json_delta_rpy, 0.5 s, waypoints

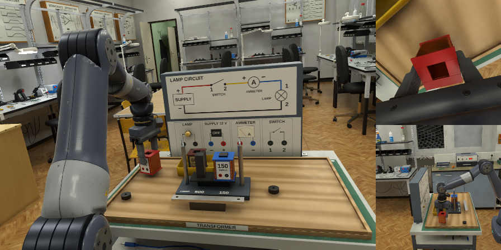R 557 139 937, 0 0 -100, -99 15 0, 58. Camera -216 -352 1294, 88 38 -27, 37 -92 -10

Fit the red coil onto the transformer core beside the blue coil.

{"arm": {"position": {"x": -33.0, "y": -106.4, "z": 165.8}, "rotation": {"roll": 0.0, "pitch": -0.4, "yaw": 8.4}, "grip": 0.48}}
